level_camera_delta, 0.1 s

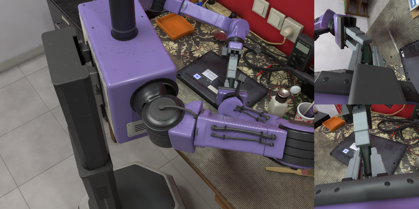R 259 923 834, 16 39 91, 99 0 -17, 22. L 262 919 868, -18 31 -93, 6 95 31, 23. Base. Camera 1096, 0 78 63, 100 1 0

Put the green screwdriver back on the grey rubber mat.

R500500500500500500478 L500500500500500500477 B500500500
